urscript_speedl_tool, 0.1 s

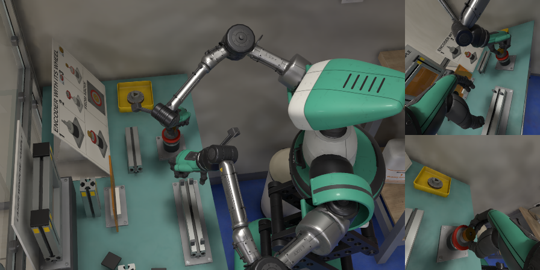R -42 1393 1122, 0 100 0, 33 0 94, 18, tips 8 32 123, 24 67 125, 6 62 123, -10 43 56, -22 42 51. L 17 1299 877, 0 100 0, 86 0 -51, 68, tips 15 -5 125, 24 -88 126, 6 -88 126, -10 -40 66, -21 -39 60. Base. Camera 1502, 3 78 62, 100 -4 0

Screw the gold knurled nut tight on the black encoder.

speedl(in_tool([0.000, 0.000, 0.000, -0.02, -0.02, -0.36]), a=5) # right
rq_move(206) # right
set_thumb([-0.017, -0.033, 0.006]) # right
set_index([0.005, 0.024, 0.005]) # right
set_middle([0.000, 0.014, 0.001]) # right
set_ring([0.000, 0.000, 0.000]) # right
set_little([0.000, 0.000, 0.000]) # right
speedl(in_tool([0.000, 0.000, 0.000, 0.00, 0.00, 0.00]), a=5) # left
rq_move(75) # left
set_thumb([0.000, 0.000, 0.000]) # left
set_index([0.000, 0.000, 0.000]) # left
set_middle([0.000, 0.000, 0.000]) # left
set_ring([0.000, 0.000, 0.000]) # left
set_little([0.000, 0.000, 0.000]) # left
set_base([0.000, 0.000, 0.00])
